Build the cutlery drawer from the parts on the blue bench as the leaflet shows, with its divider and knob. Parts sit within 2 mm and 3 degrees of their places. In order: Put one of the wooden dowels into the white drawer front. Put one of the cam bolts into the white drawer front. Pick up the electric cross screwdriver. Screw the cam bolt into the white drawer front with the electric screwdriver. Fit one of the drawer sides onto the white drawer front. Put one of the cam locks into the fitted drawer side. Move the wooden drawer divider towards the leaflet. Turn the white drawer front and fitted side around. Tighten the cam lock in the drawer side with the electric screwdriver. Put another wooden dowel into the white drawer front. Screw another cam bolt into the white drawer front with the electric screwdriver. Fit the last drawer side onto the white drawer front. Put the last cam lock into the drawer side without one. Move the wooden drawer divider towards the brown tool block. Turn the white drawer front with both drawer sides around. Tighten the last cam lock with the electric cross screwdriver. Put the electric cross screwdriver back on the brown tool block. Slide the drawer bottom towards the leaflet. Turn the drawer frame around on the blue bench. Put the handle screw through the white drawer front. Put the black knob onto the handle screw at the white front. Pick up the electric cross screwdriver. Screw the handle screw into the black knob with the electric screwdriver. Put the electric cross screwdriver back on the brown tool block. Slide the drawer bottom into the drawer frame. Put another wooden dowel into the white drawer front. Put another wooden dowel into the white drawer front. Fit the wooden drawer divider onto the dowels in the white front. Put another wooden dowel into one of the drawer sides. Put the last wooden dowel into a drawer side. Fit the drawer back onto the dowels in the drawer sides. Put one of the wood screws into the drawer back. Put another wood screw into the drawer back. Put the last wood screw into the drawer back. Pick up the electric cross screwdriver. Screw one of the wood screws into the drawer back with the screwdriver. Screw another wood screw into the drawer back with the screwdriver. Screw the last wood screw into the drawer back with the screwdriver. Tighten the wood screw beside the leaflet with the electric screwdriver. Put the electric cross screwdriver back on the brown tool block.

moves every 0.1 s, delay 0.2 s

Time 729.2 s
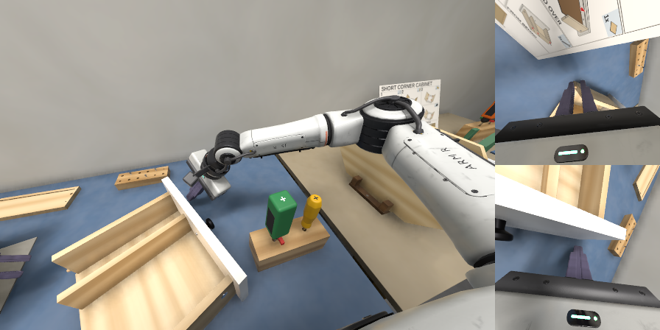C540 R453611337446583517442449564000e562538318 L379599285522592533513464592016e366542191

L460463529497510535500
L464456526498507531500
L471456522499505527500e503477527
L478461516499503522500e504468517
L484467511500501517500e504476513
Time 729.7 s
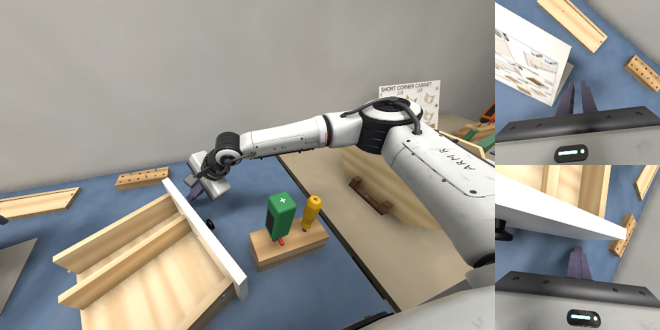C540 R453612337446583517442449564000e561539318 L359581300470591528549489587016e365538211

L492482506500500509500e502490507
L497495502500500503500
R500500500
hold
hold
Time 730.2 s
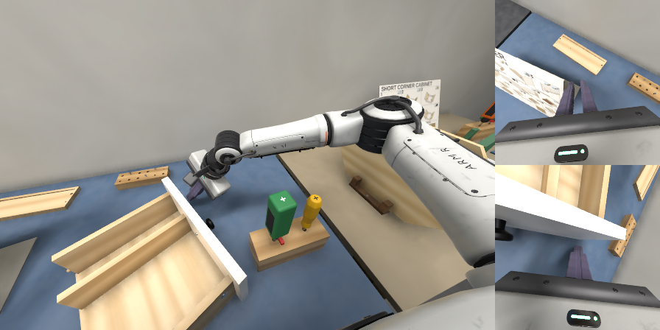C540 R453611337446583516442449564000e562538318 L353570305452583529552500586016e366531215

hold
L499501502500500500510
L494501512
L488500524
L481500536
L477500544
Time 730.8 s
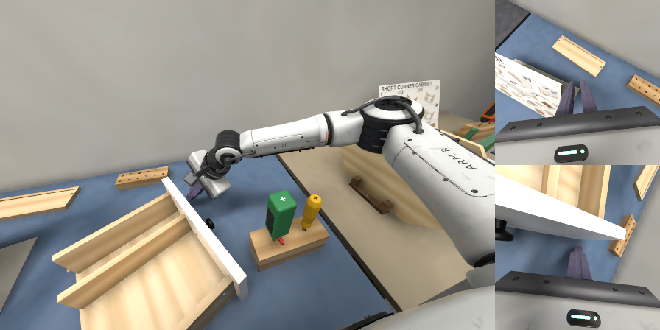C540 R453611337446583517442449564000e562538318 L351570310452583529552500586026e367530219

L476500547
L476502546
L479514540
L483529532
L487541523
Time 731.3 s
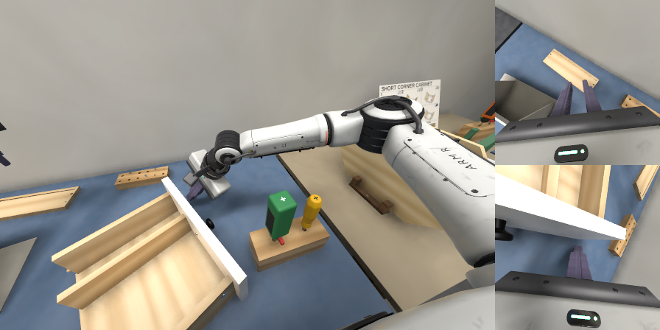C540 R453611337446583517442449564000e562538318 L339573334453584528552500586026e374529241

L491548516
L494551512
L495550510
L495541509
L497529507
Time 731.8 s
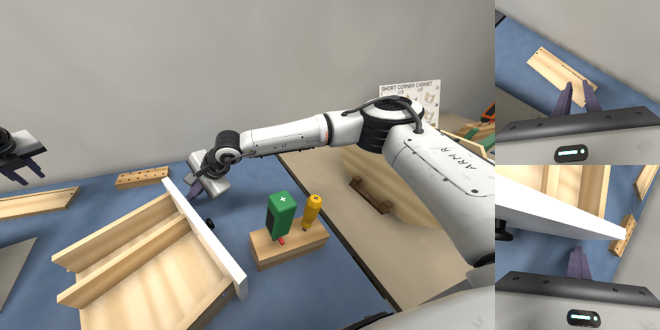C540 R453611337446583517442449564000e562538318 L334598343452583528552501586026e378540250

L499515503
hold
hold
L500500500
hold
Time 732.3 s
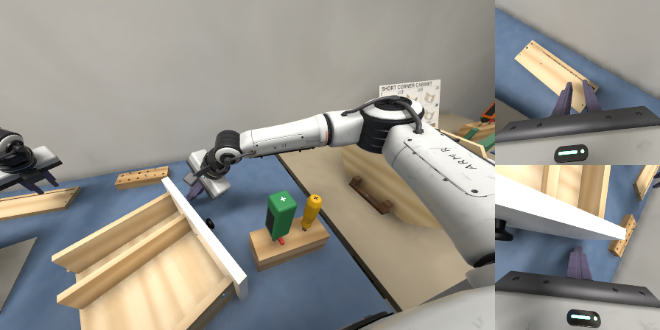C540 R453611337446583516442449564000e562538318 L333606345452583529552500586026e380543252

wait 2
L500510500
L501519500501500500500
L501522500
L501519500
L501513500
L501509500
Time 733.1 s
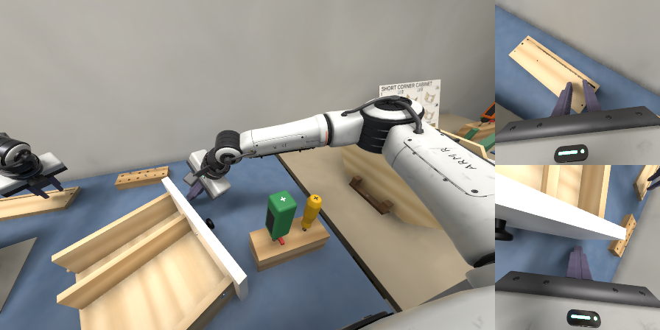C540 R453611337446583516442449564000e562538318 L333614344452583529552499586026e380547252

L500506500
L502508500
L512509499499501500500
L523509497499502499500
L532509496499503498500
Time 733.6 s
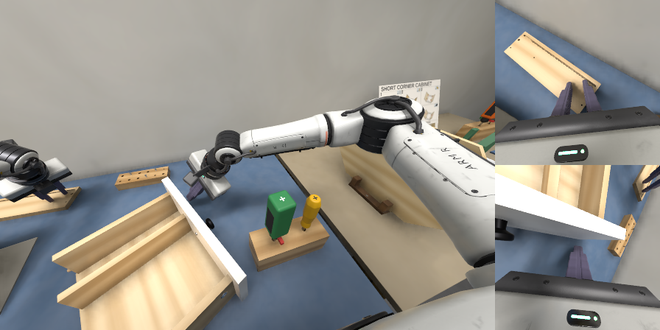C540 R452611337446583517442449563000e561538318 L334616345451582530552500586027e379548252

L534509495499503498500
L535509495499503498500e496496495
L535509495499503498500
L535509495499503498500
L535509495499503498500
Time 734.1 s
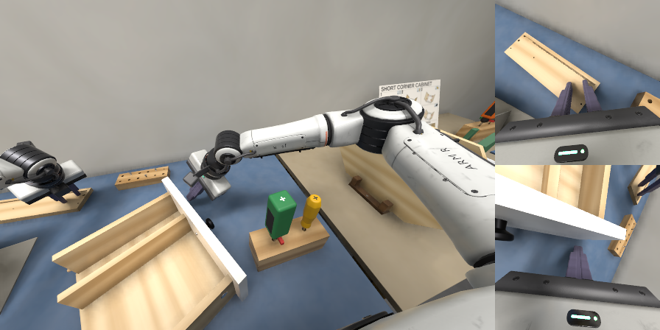C540 R452611337446583517442449563000e561538318 L349616343452582532556500583027e377546248

L535509495499503497500
L535509495498503497500
L535509495498503497500
L535509495499503498500
L535509494499503498500
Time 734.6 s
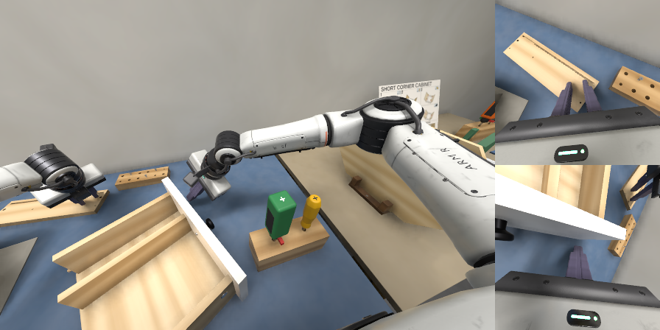C540 R452611337446583517442449564000e561538318 L367616341454581535560500580027e376545247

L536509494498503497500
L536509495498503497500
L536509495498503498500
L535509495499503498500
L535509495498504497500
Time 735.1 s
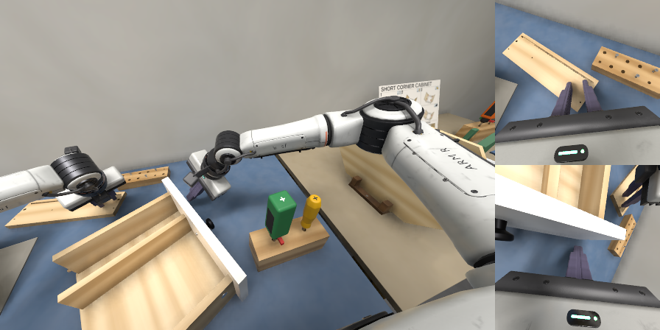C540 R452611337446583517442449564000e561538318 L384616339455581537564500577027e378545250

L532509494498503497500
L529509495498503497500
L517504497
L504499498
L497489499
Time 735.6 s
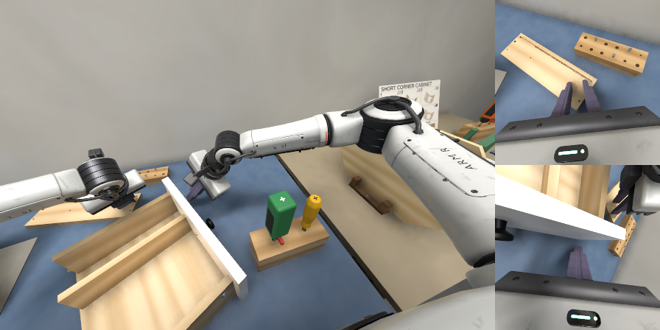C540 R452611337446583517442449563000e561538318 L399616337458582539568500574027e381545254

L495479500
L496474501
L497476501
L498485501
hold
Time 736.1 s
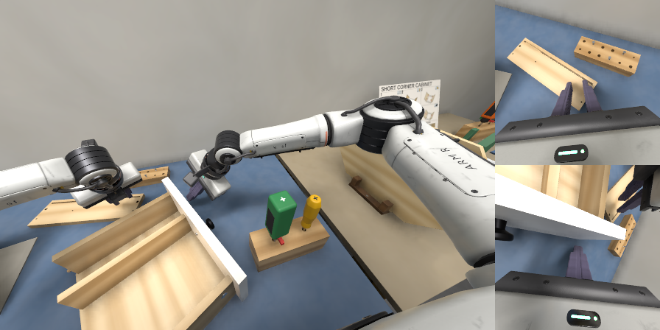C540 R453611337446583516442449564000e562538318 L398609336459583538568500573026e380542252

hold
L500500500
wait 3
R512493500500500500540 L494501499500494499540
R524484501500500500540 L487501498499488497540
R535476502500500500540 L484501497499485496540
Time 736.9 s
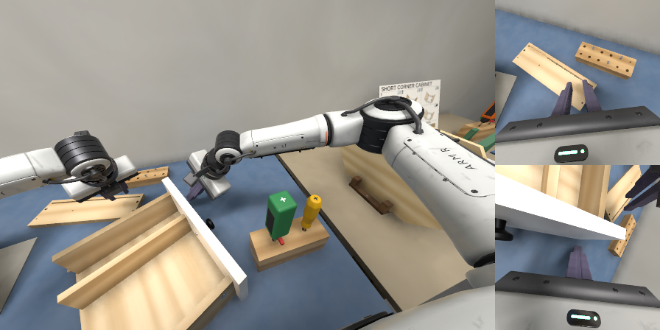C540 R453611337446583516442450564000e564538318 L397605336459583538567499574026e380540251

R542473502500500499540e542483490 L483501497499484496540
R544470502500500499540 L482502497498484496540e504499505
R545470502499500500540 L482502497498484496540e505497506
R545470502499499500540 L483502498499483496528
R545471501499499499540 L483501497499483497500
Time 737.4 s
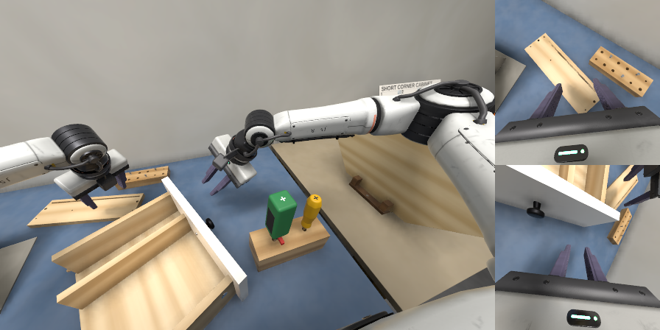C540 R474597338447583517442449564052e586530311 L388606335456587523543498590100e382540254

R544470501500500499535 L482500497499484498500
R545470502 L482502497499484498500
R545470503 L483502497499483498500
R545471502 L483501497499483499500
R545470502e527499475 L485501498499485499500
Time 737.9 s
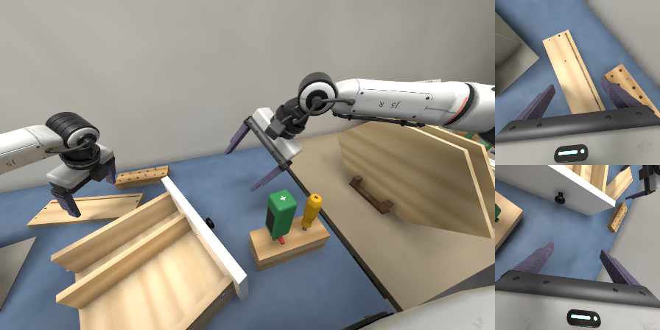C540 R499579338447583517442449564117e607529299 L378606333457590507512498599117e385540258

R546471501 L487501498499488499500
R546475495 L493500499499493500500
R547482488 L498500500
R546490480
R543496473
